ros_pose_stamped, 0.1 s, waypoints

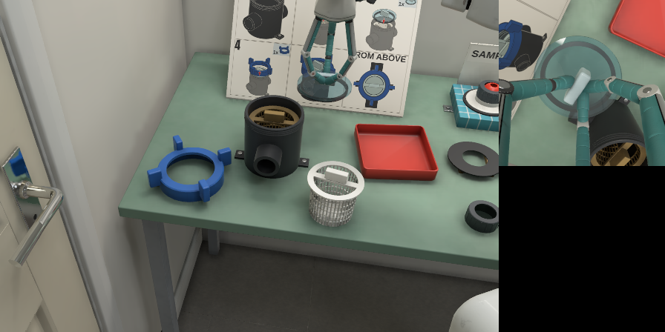R 767 -143 930, 0 0 -100, -87 49 1, 7, tips 0 -16 198, 4 5 197, -5 5 196. Camera -50 334 1518, 70 -26 -67, -34 -94 1
pose: {position: {x: 0.7672, y: -0.1433, z: 0.9299}, orientation: {x: 0.507, y: -0.862, z: -0.003, w: 0.001}}
gripper: {position: 0.0066}
thumb: {thumb_x: 0.0000, thumb_y: -0.0162, thumb_z: 0.1981}
index: {index_x: 0.0038, index_y: 0.0048, index_z: 0.1966}
middle: {middle_x: -0.0050, middle_y: 0.0046, middle_z: 0.1961}

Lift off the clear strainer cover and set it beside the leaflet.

pose: {position: {x: 0.7700, y: -0.1511, z: 0.8575}, orientation: {x: 0.503, y: -0.864, z: 0.001, w: 0.000}}
gripper: {position: 0.0161}
thumb: {thumb_x: 0.0000, thumb_y: 0.0085, thumb_z: 0.1888}
index: {index_x: -0.0126, index_y: -0.0142, index_z: 0.1858}
middle: {middle_x: 0.0090, middle_y: -0.0134, middle_z: 0.1881}
